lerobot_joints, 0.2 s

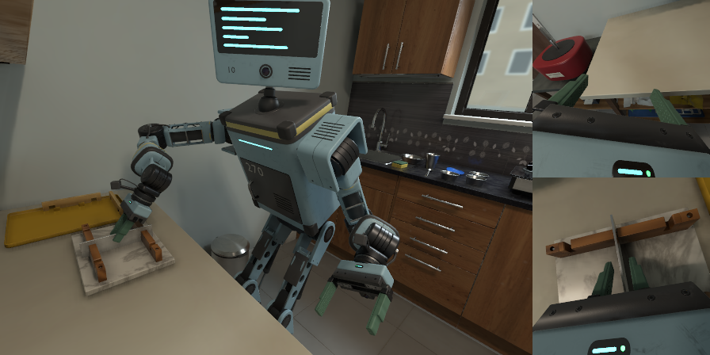R joints 109 37 -102 112 -141 74 89, 565 -152 861, 62 -3 -79, -3 -100 1, 29. L joints -11 2 52 144 55 -54 130, 308 471 890, 90 15 -41, -4 -91 -42, 110. Torso joints 410. Base. Camera 710 636 1300, -66 -69 -31, -74 67 7
{"right_j1.pos": 108.7, "right_j2.pos": 37.4, "right_j3.pos": -101.8, "right_j4.pos": 112.4, "right_j5.pos": -141.3, "right_j6.pos": 73.5, "right_j7.pos": 88.7, "right_grip.pos": 26, "left_j1.pos": -10.6, "left_j2.pos": 1.6, "left_j3.pos": 51.6, "left_j4.pos": 143.7, "left_j5.pos": 55.0, "left_j6.pos": -53.6, "left_j7.pos": 130.4, "left_grip.pos": 100, "t1.pos": 410.1, "forward.pos": 0.0, "left.pos": 0.0, "turn_left.pos": 0.0}

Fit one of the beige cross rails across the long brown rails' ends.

{"right_j1.pos": 111.4, "right_j2.pos": 39.5, "right_j3.pos": -99.7, "right_j4.pos": 114.7, "right_j5.pos": -137.5, "right_j6.pos": 75.3, "right_j7.pos": 86.4, "right_grip.pos": 26, "left_j1.pos": -10.6, "left_j2.pos": 1.6, "left_j3.pos": 51.6, "left_j4.pos": 143.8, "left_j5.pos": 55.0, "left_j6.pos": -53.6, "left_j7.pos": 130.4, "left_grip.pos": 100, "t1.pos": 410.2, "forward.pos": -0.1, "left.pos": 0.0, "turn_left.pos": 0.0}
